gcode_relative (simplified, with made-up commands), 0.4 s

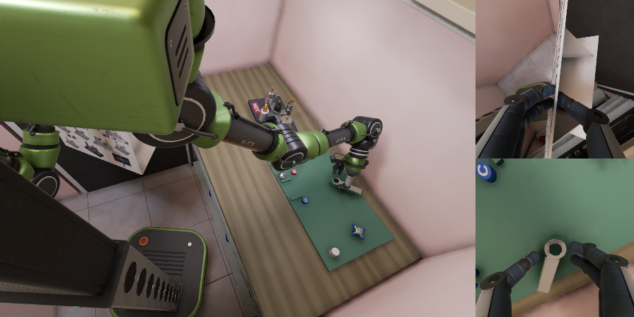R 288 -767 910, 0 0 -100, 100 -5 0, 46, tips 0 -32 146, 12 31 146, -12 31 147. L 406 223 1072, -4 29 -96, 94 -32 -13, 0, tips 0 7 144, 12 -6 146, -12 -7 146. Base. Camera -175 -321 1671, 56 -4 -82, 5 -100 8

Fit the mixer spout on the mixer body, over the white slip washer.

T1 G91 G1 X-0.2 Y0.9 Z-17.3 A0.2 B0.0 C-0.1 S45.9
